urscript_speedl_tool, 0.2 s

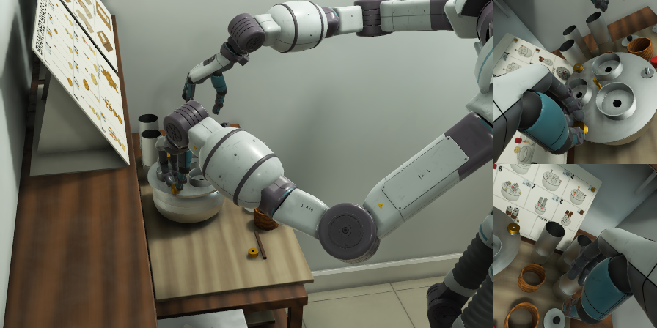R -109 969 1902, 1 100 0, -100 1 6, 32, tips 21 31 153, 34 84 155, 9 84 154. L -171 1010 1580, 0 100 0, 53 0 -85, 11, tips 21 -43 153, 34 -74 154, 9 -74 155. Base. Camera 1174, 0 52 85, 100 -1 0

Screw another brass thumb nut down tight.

speedl(in_tool([0.000, 0.000, 0.000, 0.00, 0.00, 0.00]), a=5) # right
rq_move(186) # right
set_thumb([0.000, 0.000, 0.000]) # right
set_index([0.000, 0.000, 0.000]) # right
set_middle([0.000, 0.000, 0.000]) # right
speedl(in_tool([0.006, -0.002, -0.012, 0.01, -0.02, -1.72]), a=5) # left
rq_move(223) # left
set_thumb([0.000, 0.000, 0.000]) # left
set_index([0.000, 0.000, 0.000]) # left
set_middle([0.000, 0.000, 0.000]) # left
set_base([0.000, 0.000, 0.00])
